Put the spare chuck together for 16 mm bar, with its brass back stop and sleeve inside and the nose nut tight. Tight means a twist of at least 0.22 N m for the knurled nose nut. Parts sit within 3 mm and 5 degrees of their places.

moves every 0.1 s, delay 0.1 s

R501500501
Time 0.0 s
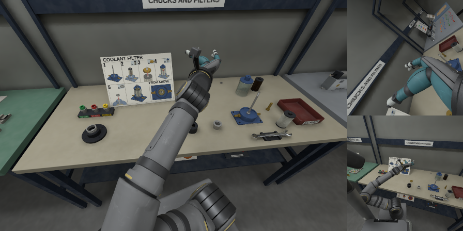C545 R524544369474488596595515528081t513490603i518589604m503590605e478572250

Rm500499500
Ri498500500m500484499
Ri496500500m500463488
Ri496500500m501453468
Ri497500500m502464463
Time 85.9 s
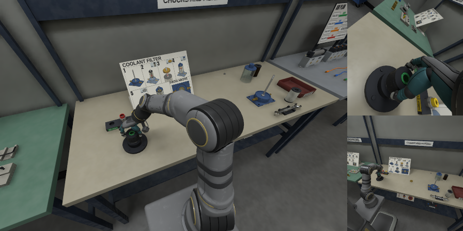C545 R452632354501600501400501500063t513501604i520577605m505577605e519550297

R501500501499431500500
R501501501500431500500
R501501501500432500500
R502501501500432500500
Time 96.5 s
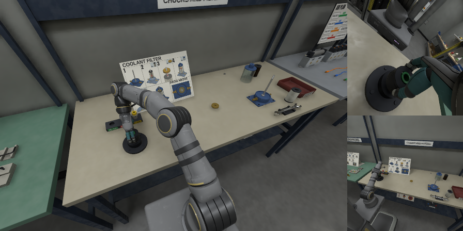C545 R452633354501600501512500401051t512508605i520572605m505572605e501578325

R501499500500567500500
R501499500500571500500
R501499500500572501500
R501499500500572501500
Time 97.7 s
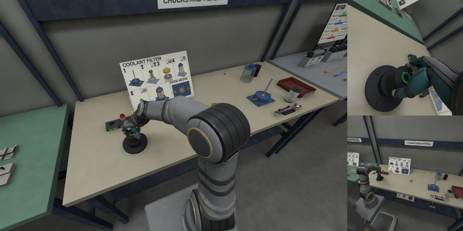C545 R452633354501600500412501548051t513507605i520571606m505571605e519548290

R500500500500536501500
R500500500500535500500
R500500500500537500500
R500500500501543499500e486502497
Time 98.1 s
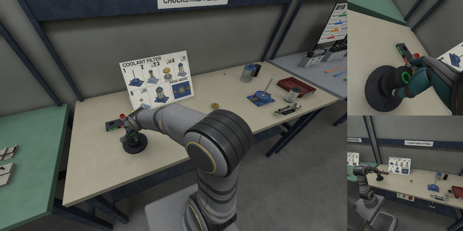C545 R452633354500600499441500581051t512508605i520571606m505571605e517547285

R500499501501549499500
R500499501502556499500
R500499501502563499500
R500499501502568499500
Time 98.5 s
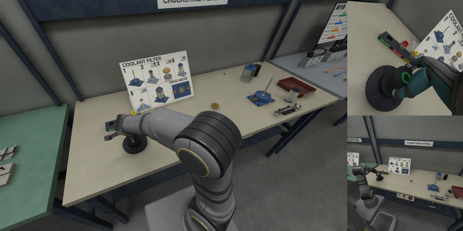C545 R452633354499600499488501599051t512508605i520571606m505571605e512548285

R500499501501570498500
R500499501500571498500
R500500501500571498500
R500500501500571499500
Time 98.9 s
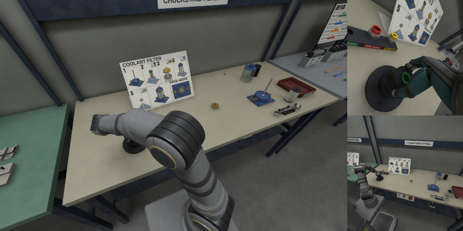C545 R452633354499600500561501579051t512507605i520571606m505571605e499554292

R500500501500571499500
R500499501500571499500
R500499501500570499500
R500499501499555499500
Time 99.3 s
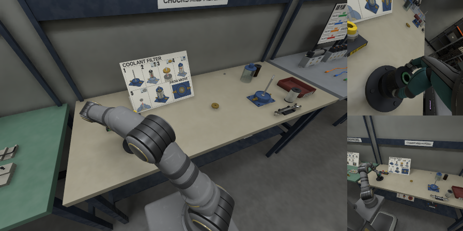C545 R452633354499600501599501511051t512507605i520571606m505571605e486566301

R500499500499533499500
hold
Rt504526495i498486498m501488497
hold
